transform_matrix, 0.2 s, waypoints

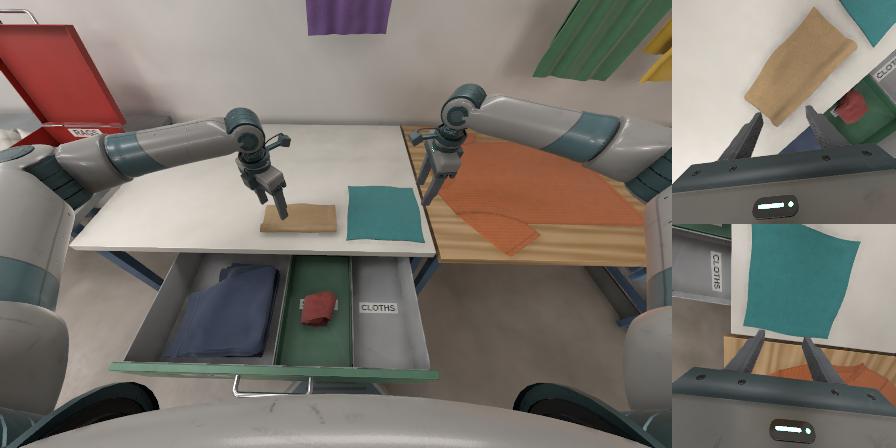R 637 -262 313, 9 0 -100, 100 0 9, 70. L 600 189 283, 9 0 -100, -64 -77 -6, 80. Base. Head 0 51. Camera 132 0 794, 62 0 -78, 0 -100 0
right matrix: 0.003 0.996 0.087 0.637 1.000 -0.003 0.001 -0.262 0.001 0.087 -0.996 0.313; gripper: 0.070
left matrix: 0.763 -0.640 0.088 0.600 -0.642 -0.766 0.000 0.189 0.067 -0.056 -0.996 0.283; gripper: 0.080
base: 0.000 0.000 0.000
head: 0.001 0.898

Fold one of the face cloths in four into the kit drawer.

right matrix: 0.006 0.996 0.087 0.637 1.000 -0.006 0.001 -0.263 0.002 0.087 -0.996 0.313
left matrix: 0.832 -0.550 0.069 0.606 -0.552 -0.834 0.009 0.173 0.053 -0.045 -0.998 0.282
